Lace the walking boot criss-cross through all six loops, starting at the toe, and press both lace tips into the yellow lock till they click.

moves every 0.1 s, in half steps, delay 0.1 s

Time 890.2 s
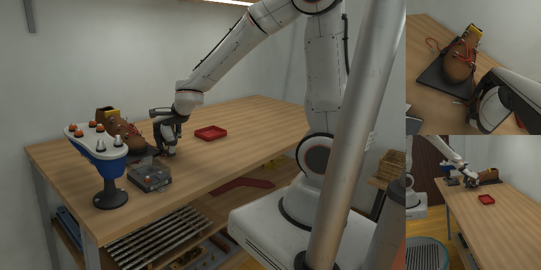C522 R471614478500600500447500585003t524549654i525585657m509562605r486557594l470555584e561482412

hold
hold
hold
hold
hold
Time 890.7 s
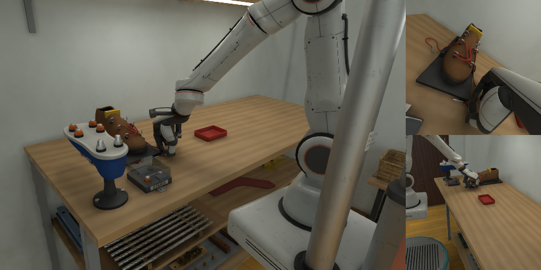C522 R471614478500600500447500585003t524549654i525585657m509562605r486557594l470555584e561482412

Rt500498502
hold
Rt500498503
hold
hold
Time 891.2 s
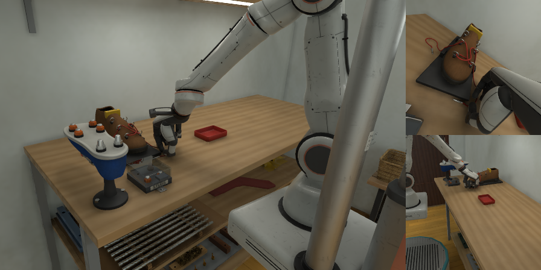C522 R471614478500600500447500585003t524549655i525585657m509562605r486557594l470555584e561482412

hold
hold
hold
hold
hold
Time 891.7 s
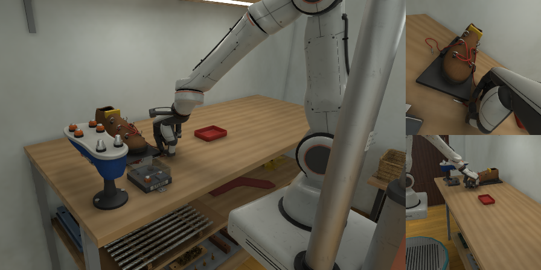C522 R471614478500600500447500585003t524549655i525585657m509562605r486557594l470555584e561482412

hold
hold
hold
hold
hold
